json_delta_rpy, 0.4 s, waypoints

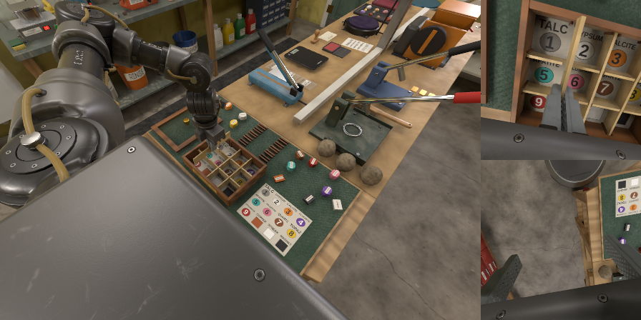R 327 -209 415, 0 0 -100, 0 100 0, 110. L 383 434 98, 4 0 -100, -5 -100 -1, 3. Base. Head 42 55. Camera 105 48 681, 42 38 -82, 67 -74 0

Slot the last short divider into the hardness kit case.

{"right": {"position": {"x": -1.0, "y": 0.4, "z": 0.3}}, "left": {"position": {"x": -0.4, "y": 0.4, "z": -4.7}, "rotation": {"roll": -0.1, "pitch": -0.1, "yaw": 0.1}, "grip": 0.00}}
